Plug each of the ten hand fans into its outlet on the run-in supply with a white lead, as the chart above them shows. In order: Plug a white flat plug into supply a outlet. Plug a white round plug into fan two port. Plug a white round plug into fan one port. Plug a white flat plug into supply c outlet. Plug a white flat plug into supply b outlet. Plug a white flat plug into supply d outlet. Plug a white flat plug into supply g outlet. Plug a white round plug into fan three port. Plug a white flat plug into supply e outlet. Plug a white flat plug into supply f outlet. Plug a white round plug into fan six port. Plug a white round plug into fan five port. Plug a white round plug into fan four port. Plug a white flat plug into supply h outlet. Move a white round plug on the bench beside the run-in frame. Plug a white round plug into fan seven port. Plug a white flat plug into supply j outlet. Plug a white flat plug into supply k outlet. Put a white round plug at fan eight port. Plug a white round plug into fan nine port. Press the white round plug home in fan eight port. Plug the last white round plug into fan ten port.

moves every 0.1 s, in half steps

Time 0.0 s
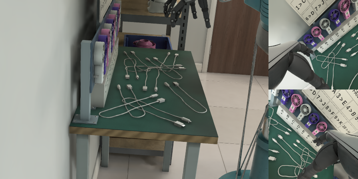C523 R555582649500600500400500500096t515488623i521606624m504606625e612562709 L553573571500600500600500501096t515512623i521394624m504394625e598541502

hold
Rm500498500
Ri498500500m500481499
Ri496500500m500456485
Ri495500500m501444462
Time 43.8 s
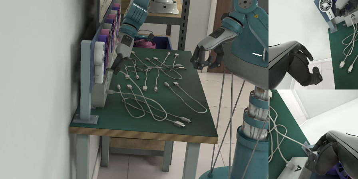C523 R491619567463593501495500400004t518533606i518561608m506543574e526541652 L563599529500600500589500547013t518473606i517433607m506457575e630588497

Ri501495500
hold
Rt500501500
Rt500502500
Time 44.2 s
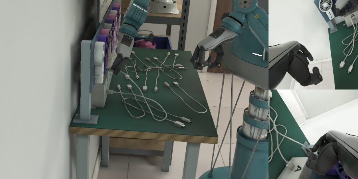C523 R491619567463593501495500400000t518535606i519557608m506543574e526541652 L563599529500600500589500547013t518473606i517433607m506457575e630588497

Rt500501500
Rt500501499i500497499m500500499
Rt501504497i501493497m500500497
Rt501507495i502491495
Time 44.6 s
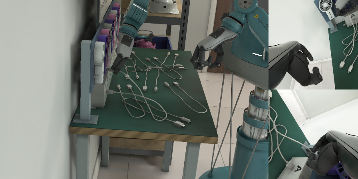C523 R491619567463593501495500400000t518537606i519555607m506543573e526541652 L563599529500600500589500547013t518473606i517433607m506457575e630588497

R498498502t501505497i501495497m500500497
R495496503t500502499i500498499m500500497
R493496505t499501500i499498500m500500497
R489498506m500500497
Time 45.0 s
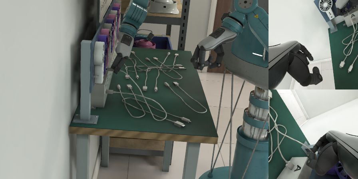C523 R491619567463593501496500400000t519537605i519554607m507543569e526540652 L563599529500600500589500547013t518473606i517433607m506457575e630588497

R484498507t499501500m500500497
R478498507i500498500
Rt499500500i500499500m500501499
R478500505t499500501m500500501
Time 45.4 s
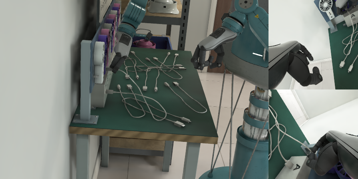C523 R490619567463593501496500400000t519537605i519553607m507544566e526540652 L563599529500600500589500547013t518473606i517433607m506457575e630588497

Rm500500502
Rt499500501i500500501m500500503
Rm500500503
Rm500500503
Ri500501501
R487500505t499498501i499504501m500500502
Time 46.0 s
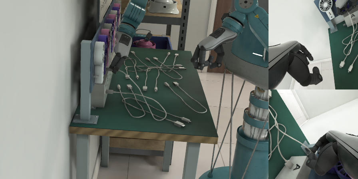C523 R490619567463593501496500400000t519536605i519553607m507544571e526540651 L563599529500600500589500547013t518473606i517433607m506457575e630588497

R489500504t498495502i498509501m500500502
R493498503t498492502i498512501m500500503e500492498
R498496500i498512502
R507492497t500496500
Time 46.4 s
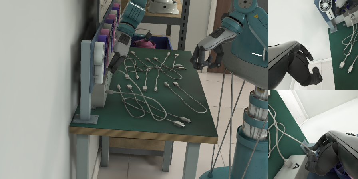C523 R490618567462593501495500400010t517529607i517565608m507543574e526539651 L562599529500600500589500546013t518473606i517433607m506457575e630588497

R519488498t500499499i500502500
R527480500
R537476498500500502500
R549472499501500504500
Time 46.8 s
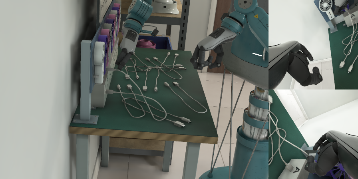C523 R495615567462592501495499400011t517529606i518566608m507543574e526537654 L563599529500600500589500547013t518473606i517433607m506457575e630588497

R558468498502500511500
R564462496501500515500
R562460495500500518500
R550468497500500516500
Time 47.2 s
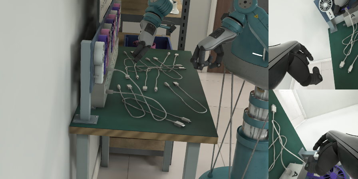C523 R508607567453588502496499400011t517529606i518566608m507543574e526536657 L563599529500600500589500547013t518473606i517433607m506457575e630588497

R531480499502500511500
R515490499
hold
hold
hold
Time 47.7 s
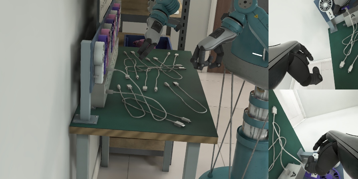C523 R512604566449586502496500400011t517529606i518566608m507543574e526535657 L563599529500600500589500547013t518473606i517433607m506457575e630588497

B501503497
B503512490
B507524481
B511537472
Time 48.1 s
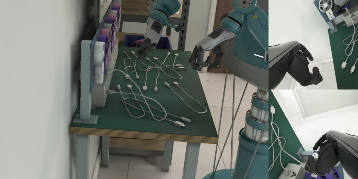C523 R511604565449586504491500400011t517529606i518566608m507543574e529535655 L561599526500600500590500543013t518473606i517433607m506457575e627588492

B514547464
B516553458
B518557455
B518558454
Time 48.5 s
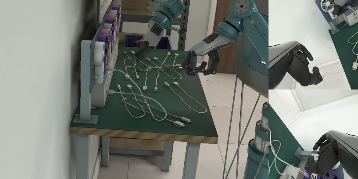C523 R510604558450586511478500402011t517529606i518566608m507543574e539535645 L554599512500600500595500531013t518473606i517433607m506457575e616588471

B518556456
B516551459
B514543465
B510534473
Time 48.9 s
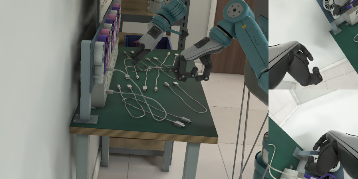C523 R508604552451586517467500406011t517529606i518566608m507543574e548535635 L546599501500600500598500519013t518473606i517433607m506457575e603588452

B507522482
B503510492
hold
hold
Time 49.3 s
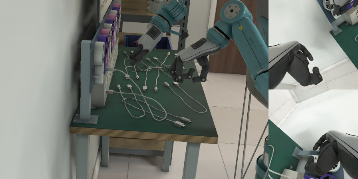C523 R508604551452586518465500406011t517529606i518566608m507543574e550535632 L545599500500600500599500517013t518473606i517433607m506457575e599588448

hold
hold
hold
hold
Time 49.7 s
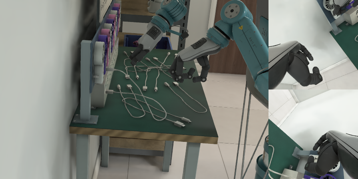C523 R508604551452586518465500406011t517529606i518566608m507543574e550535632 L545599500500600500599500517013t518473606i517433607m506457575e599588448

R497508514500502500500
R495518532500504500500
R492532556500506500500
R490540574500508500500
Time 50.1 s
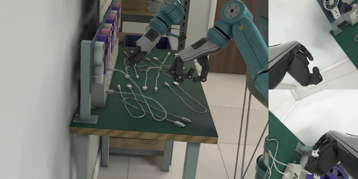C523 R507607557452586519462500407011t517529606i518566608m507543574e551538637 L545599499500600500599500517013t518473606i517433607m506457575e599588448

R489546586500510500500
R490546592500510500500e532522560
R492548592500510500500e534518559
R492546590500510500500
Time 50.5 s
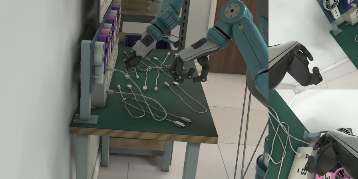C523 R505619579454586523455500411011t517529606i518566608m507543574e558543649 L545599499500600500599500517013t518473606i517433607m506457575e599588448

R491546588500510500500
R489546588500510500500
R483550586502510500500
R478554583502510500500
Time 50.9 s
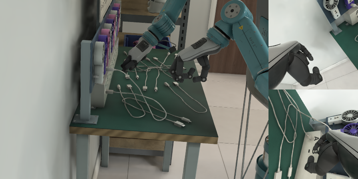C523 R501629597456586527449500414011t517529606i518566608m507543574e565549658 L545599499500600500599500517013t518473606i517433607m506457575e599588448

R470558573500510500500
R464558562500508500500e501524496
R467548540500506500500
R474532523500504500500
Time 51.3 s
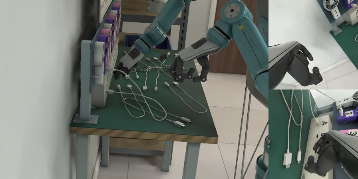C523 R495640609458586529444500417011t517529606i518566608m507543574e566554659 L545599499500600500599500517013t518473606i517433607m506457575e599588448

R488516510
hold
R500500500
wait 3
R499512504500502500500t499496500i499504500
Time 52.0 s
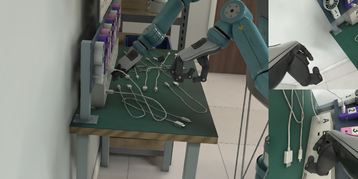C523 R494641609458586529444500417011t517529606i518566608m507543574e566555658 L545599499500600500599500517013t518473606i517433607m506457575e599588448

R500524510
R499534514500502502500t500496500
R499536514i500501500
R500534510
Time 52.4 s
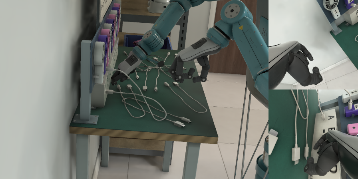C523 R493648612458586529443500418017t517525606i517570608m507543574e567560657 L545599499500600500599500517013t518473606i517433607m506457575e599588448

R499528504500502500500t500503500i500497500
R502518498500512500500t500502499i500498499
R505510497502522500500t500507498i501493498m500500498
R508504493500530500500t500503500i500496500m499500500
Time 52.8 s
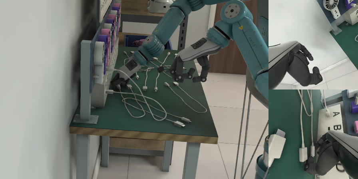C523 R494652612460586533436500423013t517527606i517567607m507544574e567564656 L545599499500600500599500517013t518473606i517433607m506457575e599588448

R510502494500536500500i500497501
R511502494500538500500t501501501e489510483
R513504495500536500500t501503499i501495498m500500499
R513504497500536500500t501511495i502488494m501500497
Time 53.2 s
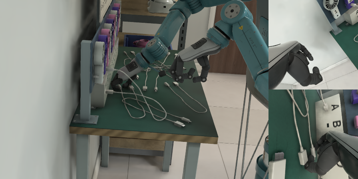C523 R496652612470586542418499443008t517531606i518564607m506543573e565567653 L545599499500600500599500517013t518473606i517433607m506457575e599588448

R511504496500538498500t502515493i503483492
R509502496502538498500m500500497
R510500494502538500500t501508497i501492498m500500497
R510502494500538500500t501504498i501496499m500500497
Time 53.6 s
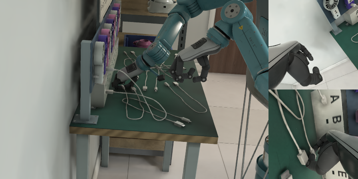C523 R499652611483586549405500468001t517535605i519558606m506543569e563570648 L545599499500600500599500517013t518473606i517433607m506457575e598588448

R509504496500536500500t500501499i500498500m500500497
R509504498500532500500t501500500i500499500m500500497
R507504497502524500500t501498500i500501500m500500497e489506475
R504504499502514498500m500501498
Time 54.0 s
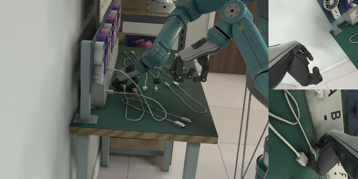C523 R501652611494586551400499490001t517534605i519558606m507543566e561573642 L545599499500600500599500517013t518473606i517433607m506457575e599588448

Rt500500501i500499501m500501500
Rt500500501m500500503
Rt500502500i500497500m500500504
Rt501509496i502491496
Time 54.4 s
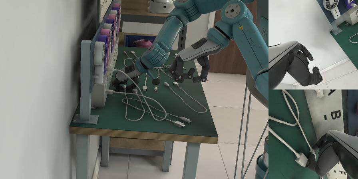C523 R501652610496585552400500493002t518534605i518558607m507544567e561573641 L545599499500600500599500517013t518473606i517433607m506457575e599588448

Rt502517491i503485491m500501500
Rt503521488i504481488m500500497
R500504500
R502494500t503521487i504480487m500500497
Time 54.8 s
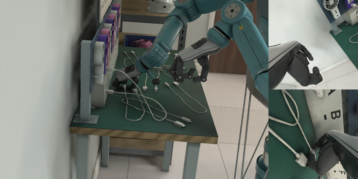C523 R501652610496585552400500493001t518535606i519558607m507544566e561573641 L545599499500600500599500517013t518473606i517433607m506457575e599588448

R504482501m500501498
R504472501t503520487i504481487m500501498
R504470501t502516490i503485490m500501497
R502482500t501512492i502488493
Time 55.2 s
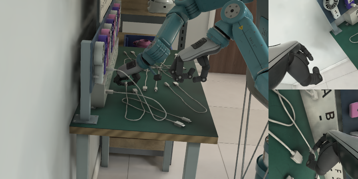C523 R502647611496585552400500492001t518535607i519557608m507545563e561570644 L545599499500600500599500517013t518473606i517433607m506457575e599588448

Rt501510494i502491495
hold
hold
hold
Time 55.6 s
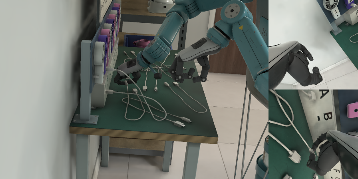C523 R502646611496585552400500492000t517536606i521557608m507545562e561570644 L545599499500600500599500517013t518473606i517433607m506457575e599588448

hold
hold
hold
hold
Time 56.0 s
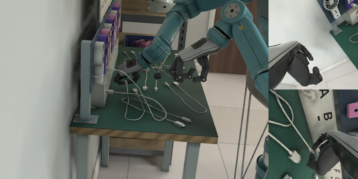C523 R502646611496585552400500492000t517536606i520557608m507545562e561570644 L545599499500600500599500517013t518473606i517433607m506457575e599588448

hold
R505486495500492500500
R510470490500484500500
R516454483500474500500
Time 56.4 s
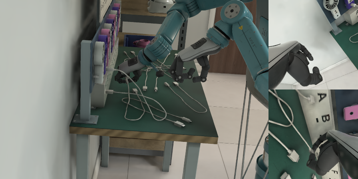C523 R503643610493585552401500487000t517536605i520557608m507545562e561568646 L545599499500600500599500517013t518473606i517433607m506457575e599588448

R520446476500468500500t502508496i500490494m500500501
R519444467500464500500t503510495i501489493e508464530
R517446459498464500500t503512494i502487492e504466521
R513450452498464500500t503515492i502486490e499472512
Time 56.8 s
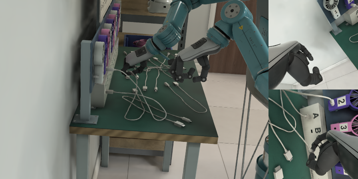C523 R506632603480585548407500462000t518536606i523556608m507545562e563562652 L545599499500600500599500517013t518473606i517433607m506457575e599588448

R509456449500464500500t502512494i499488491
R506460444500464500500t502510495i502491494
R503462441500464500500
R500468436500464498500
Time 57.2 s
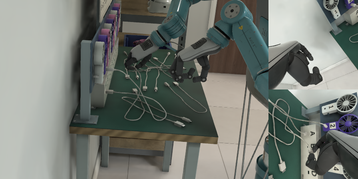C523 R508623591468585541421500439001t519535607i519556608m507545562e562557653 L545599499500600500599500517013t518473606i517433607m506457575e598588448

R498472436500464500500
R495476438500464500500e483480482
R495478438500466500500
R490480434498466500500
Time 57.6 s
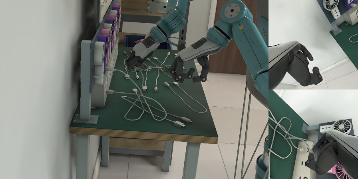C523 R507618578459585533437500422001t519535607i519556608m507545562e558554648 L545599499500600500599500517013t518473606i517433607m506457575e599588448

R488484432498464500500
R486488433500464500500
R482492433500464500500t501511494i502490494
R478496434498464500500t501510494i502491494
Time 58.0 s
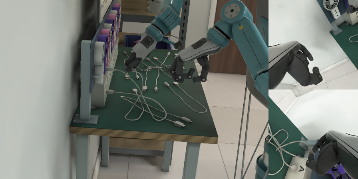C523 R503614562452585520462500407001t519535607i519556608m507545562e554552641 L545599499500600500599500517013t518473606i517433607m506457575e599588448

R475502437498462500500t500511494i502490494e477478454
R467510444500462500500t501514492i503488492
R462516451500466500500t501516491i503486491
R460516469500476500500t502518489i504485489
